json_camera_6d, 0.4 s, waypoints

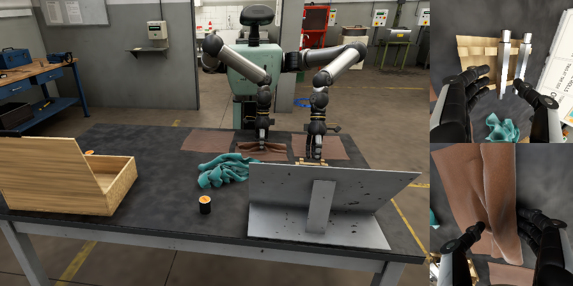R 232 6 1359, 0 96 27, 15 -27 95, 59, tips 0 -39 145, 23 38 146, 0 38 147, -23 38 146. L 421 53 1145, -6 100 3, -16 2 -99, 42, tips 0 31 145, 23 -29 147, 0 -29 147, -23 -29 146. Base. Camera 666, -3 -89 -46
{"right": {"position": [0.232, 0.006, 1.359], "rotation": [-0.988, -0.038, 0.147, 0.151, -0.270, 0.951], "gripper": 0.059, "thumb": [0.000, -0.039, 0.145], "index": [0.023, 0.038, 0.146], "middle": [0.000, 0.038, 0.147], "ring": [-0.023, 0.038, 0.146]}, "left": {"position": [0.421, 0.053, 1.145], "rotation": [0.986, 0.060, -0.155, -0.156, 0.017, -0.988], "gripper": 0.042, "thumb": [0.000, 0.031, 0.145], "index": [0.023, -0.029, 0.147], "middle": [0.000, -0.029, 0.147], "ring": [-0.023, -0.029, 0.146]}, "base": [0.000, 0.000, 0.000]}

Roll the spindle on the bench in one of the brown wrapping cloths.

{"right": {"position": [0.230, 0.014, 1.344], "rotation": [-0.988, -0.038, 0.147, 0.152, -0.269, 0.951], "gripper": 0.060, "thumb": [0.000, -0.040, 0.145], "index": [0.023, 0.038, 0.147], "middle": [0.000, 0.038, 0.147], "ring": [-0.023, 0.037, 0.147]}, "left": {"position": [0.421, 0.053, 1.145], "rotation": [0.986, 0.060, -0.155, -0.156, 0.017, -0.988], "gripper": 0.042, "thumb": [0.000, 0.031, 0.145], "index": [0.023, -0.029, 0.147], "middle": [0.000, -0.029, 0.147], "ring": [-0.023, -0.029, 0.146]}, "base": [0.000, 0.000, 0.000]}
